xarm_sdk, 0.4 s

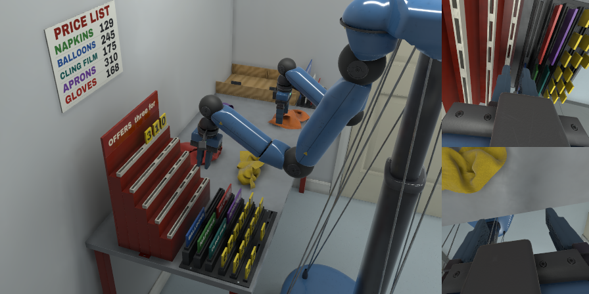R 371 -342 212, 0 0 -100, 0 -100 0, 94. L 526 177 260, 12 1 -99, -99 0 -12, 18. Base. Camera 66 1286 1097, 28 -79 -54, -94 -34 1
right.set_servo_cartesian([370.9, -342.0, 212.1, -180.0, -0.1, 0.0])
right.set_gripper_position(850)
left.set_servo_cartesian([526.3, 177.0, 259.6, -173.2, 0.3, -90.0])
left.set_gripper_position(161)
base.move(0.0, 0.0, 0.0)

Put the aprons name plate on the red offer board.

right.set_servo_cartesian([370.9, -342.0, 212.0, -180.0, -0.1, 0.0])
left.set_servo_cartesian([461.3, 170.2, 185.7, -179.7, 0.1, -90.0])
